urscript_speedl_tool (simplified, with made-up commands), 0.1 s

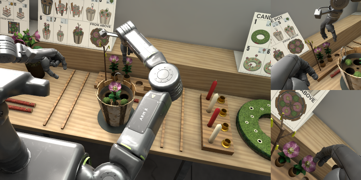R -5 687 862, 1 100 -5, 11 5 99, 65, tips 15 7 124, 24 87 126, 6 87 126, -10 40 66, -22 39 59. L -263 620 668, 39 92 -3, -44 16 -88, 22, tips 15 -21 124, 15 -72 125, 6 -43 74, -10 -41 66, -21 -39 59. Base. Camera 1796, 4 73 68, 100 -6 0

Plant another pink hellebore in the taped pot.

right: speedl(in_tool([-0.009, 0.120, 0.051, 0.00, 0.00, 0.00]), a=5)
right: rq_move(81)
right: set_thumb([0.000, 0.000, 0.000])
right: set_index([0.000, 0.000, 0.000])
right: set_middle([0.000, 0.000, 0.000])
right: set_ring([0.000, 0.000, 0.000])
right: set_little([0.000, 0.000, 0.000])
left: speedl(in_tool([0.000, 0.000, 0.000, 0.00, 0.00, 0.00]), a=5)
left: rq_move(197)
left: set_thumb([0.000, 0.000, 0.000])
left: set_index([0.000, 0.000, 0.000])
left: set_middle([0.000, 0.000, 0.000])
left: set_ring([0.000, 0.000, 0.000])
left: set_little([0.000, 0.000, 0.000])
set_base([0.000, 0.000, 0.00])
